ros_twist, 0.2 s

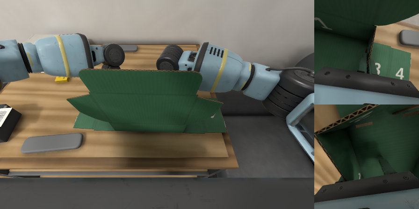R 540 -11 830, 6 14 -99, -100 0 -6, 66. L 463 156 846, -54 2 -84, 2 100 1, 3. Base. Head 0 55. Camera 188 1 1290, 57 0 -82, 0 -100 0

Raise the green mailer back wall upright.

right_twist: {linear: {x: 0.005, y: 0.000, z: 0.045}, angular: {x: -0.01, y: 0.02, z: 0.01}}
right_gripper: {position: 0.076}
left_twist: {linear: {x: 0.015, y: 0.000, z: -0.033}, angular: {x: 0.00, y: -0.39, z: -0.01}}
left_gripper: {position: 0.000}
cmd_vel: {linear: {x: 0.000, y: 0.000}, angular: {z: 0.00}}
head: {pan: 0.00, tilt: 0.00}
